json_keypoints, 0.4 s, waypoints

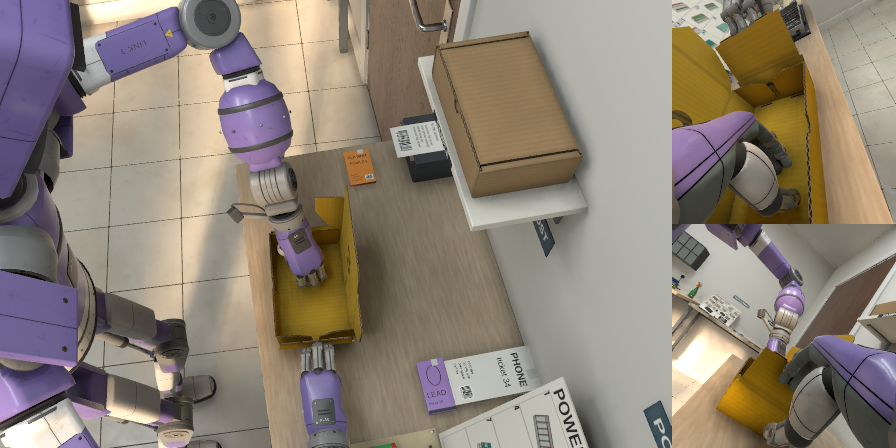R 395 -186 88, 6 67 -74, 6 74 67, 50, tips 15 14 124, 21 80 125, 4 79 125, -12 80 121. L 394 36 21, -6 14 -99, -38 91 15, 27, tips 15 -26 124, 21 -68 126, 4 -68 126, -12 -68 121. Base. Camera 392 -522 1214, 7 47 -88, 98 -18 -2
{"right": {"points": [387.2, -266.6, 176.9, 392.5, -212.3, 64.5, 396.6, -160.5, 111.4], "thumb": [14.9, 14.4, 124.2], "index": [21.2, 79.6, 125.2], "middle": [3.9, 79.2, 125.0], "ring": [-12.3, 80.3, 121.5]}, "left": {"points": [401.2, 19.3, 139.4, 385.5, 56.9, 24.2, 403.2, 14.2, 17.3], "thumb": [15.1, -26.1, 124.2], "index": [21.1, -67.9, 125.7], "middle": [4.1, -67.7, 125.7], "ring": [-12.4, -68.2, 121.3]}, "base": [0.0, 0.0, 0.000]}

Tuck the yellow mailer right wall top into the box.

{"right": {"points": [397.3, -207.6, 181.3, 402.6, -154.9, 67.2, 406.9, -99.3, 118.1], "thumb": [14.6, 12.1, 124.1], "index": [21.2, 81.8, 125.2], "middle": [3.9, 83.0, 124.9], "ring": [-12.3, 82.4, 121.4]}, "left": {"points": [400.3, 20.4, 129.2, 382.5, 63.4, 15.4, 402.7, 14.8, 6.4], "thumb": [15.1, -26.0, 124.2], "index": [21.2, -79.9, 126.7], "middle": [3.9, -68.4, 125.8], "ring": [-12.4, -67.5, 121.3]}, "base": [-0.1, 0.0, 0.000]}
